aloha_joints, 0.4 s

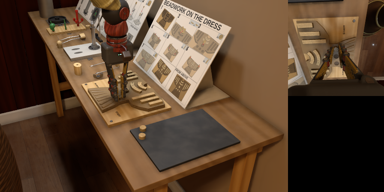R joints 3 7 68 65 0 41 -72, 586 -28 48, -1 0 -100, -93 36 1, 18. Torso joints 259. Camera -22 -696 579, 63 58 -52, 67 -74 0
[0.052, 0.115, 1.180, 1.132, 0.002, 0.717, -1.259, 0.13, 0.259]

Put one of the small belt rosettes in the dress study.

[0.052, 0.116, 1.179, 1.132, 0.001, 0.718, -1.258, 0.25, 0.259]
